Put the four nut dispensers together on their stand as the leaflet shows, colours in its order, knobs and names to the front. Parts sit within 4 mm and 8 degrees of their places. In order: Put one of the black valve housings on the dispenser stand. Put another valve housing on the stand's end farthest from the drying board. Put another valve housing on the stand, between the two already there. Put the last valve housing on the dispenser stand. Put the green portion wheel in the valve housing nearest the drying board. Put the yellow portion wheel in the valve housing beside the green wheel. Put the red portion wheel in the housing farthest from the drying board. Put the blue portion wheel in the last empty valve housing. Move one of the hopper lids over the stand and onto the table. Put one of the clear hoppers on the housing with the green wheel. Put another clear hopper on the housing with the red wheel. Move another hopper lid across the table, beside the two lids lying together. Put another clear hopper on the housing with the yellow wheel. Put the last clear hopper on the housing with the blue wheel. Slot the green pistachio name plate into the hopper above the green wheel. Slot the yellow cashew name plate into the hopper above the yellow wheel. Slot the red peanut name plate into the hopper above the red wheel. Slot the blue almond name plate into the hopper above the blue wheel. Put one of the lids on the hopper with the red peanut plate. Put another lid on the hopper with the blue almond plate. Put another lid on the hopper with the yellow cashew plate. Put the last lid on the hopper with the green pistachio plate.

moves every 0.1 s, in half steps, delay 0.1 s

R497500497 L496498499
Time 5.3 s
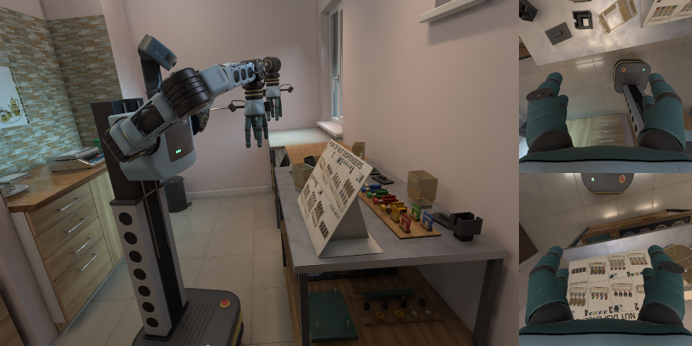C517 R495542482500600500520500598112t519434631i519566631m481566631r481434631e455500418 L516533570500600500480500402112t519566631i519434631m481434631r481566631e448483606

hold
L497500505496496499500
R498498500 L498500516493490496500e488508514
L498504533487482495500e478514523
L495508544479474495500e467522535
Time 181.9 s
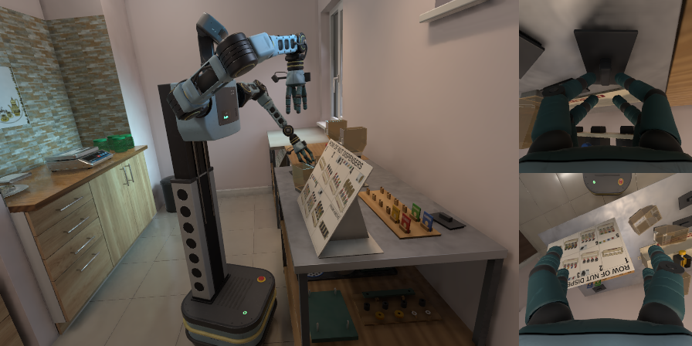C517 R534522514500600500535500594112t519434631i519566631m481566631r481434631e485478455 L566611639548583473550500587024t519520631i519480631m481481631r481519631e495504668

L506428454507524509500t500523500i500476500m500476500r500524500
L509428427513540515500
L511434407516554522500
L512438397522564524500
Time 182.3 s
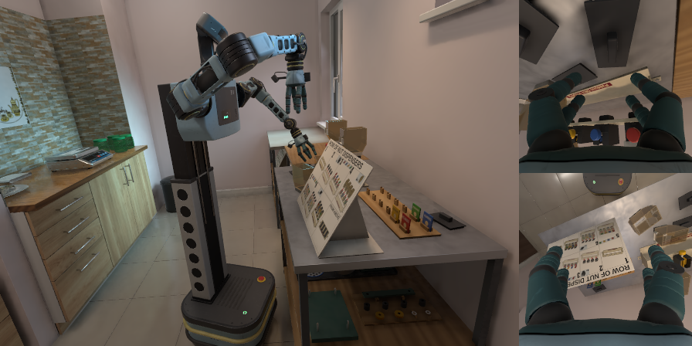C517 R533522514500600500535500594112t519434631i519566631m481566631r481434631e485478455 L567601634542586471559499581069t519543631i519458632m481459631r481542631e492500669

L512442395524568522500
L512444395528570521500
L510448394530570519500
L508452394531570515500
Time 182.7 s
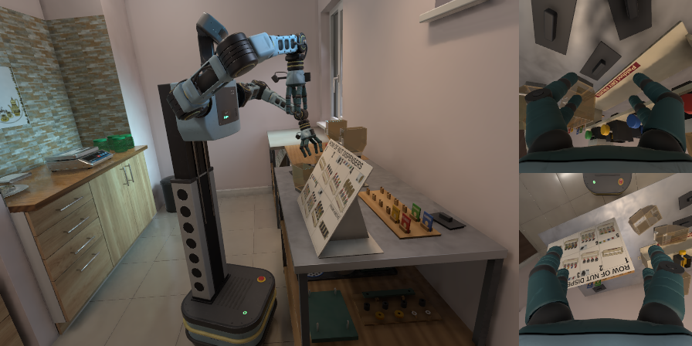C517 R534522514500600500535500594112t519434631i519566631m481566631r481434631e485478455 L569592618519594472584499554074t519545631i519455631m481456631r481545631e499505667

L508456390533570511500
L507460386533570509500
L507466384532566505500
L503476384530560503500
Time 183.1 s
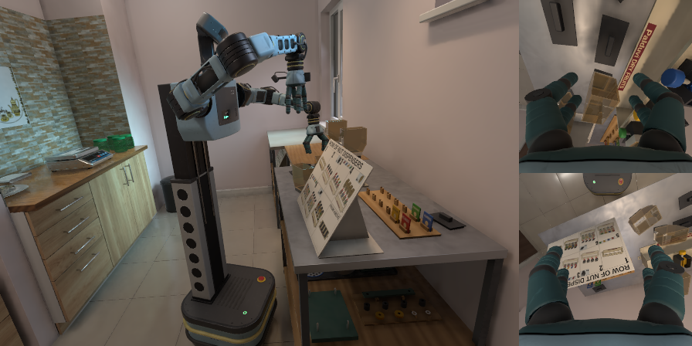C517 R534522514500600500535500594112t519434631i519566631m481566631r481434631e485478455 L570585601503599485598499517074t519545631i519455631m481455631r481545631e513515660

L502486398522546500500e578534417
L499498422514528499500
L499502450
hold
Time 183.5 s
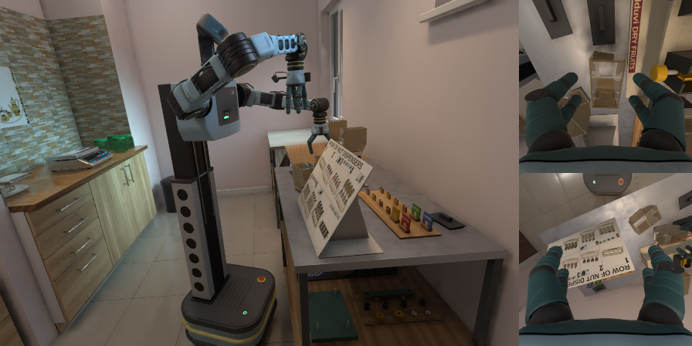C517 R534522514500600500535500594112t519434631i519566631m481566631r481434631e485478455 L571582584500600499599500489074t519545631i519455631m481455631r481545631e526522647

L497500490
hold
hold
hold
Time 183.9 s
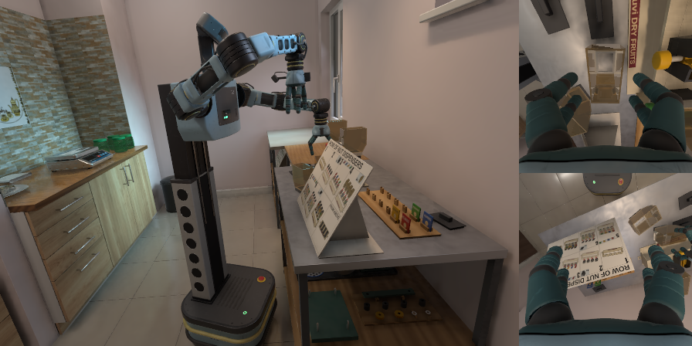C517 R534522514500600500535500594112t519434631i519566631m481566631r481434631e485478455 L571582581500600500599500487074t519545631i519455631m481455631r481545631e528522644

L498510500
L496524500
L496540500
L496550500t500494500i500505500m500506500r500494500
L496548500500498500500t500488500i500511500m500512500r500488500
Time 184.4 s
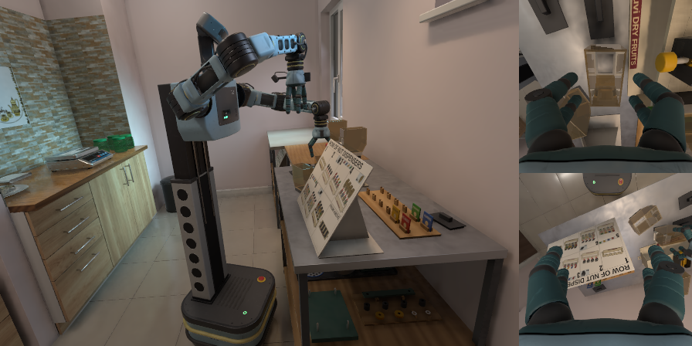C517 R534522514500600500535500594112t519434631i519566631m481566631r481434631e485478455 L571586581500600500599500487074t519545631i519455631m481455631r481545631e528523644

L498538498i500511500m500512500r500488500
L498522498t500495500i500511500m500506500r500490500
Lt500501500i500505500m500499500r500495500
Lt500494499i500508499m500509499r500492499
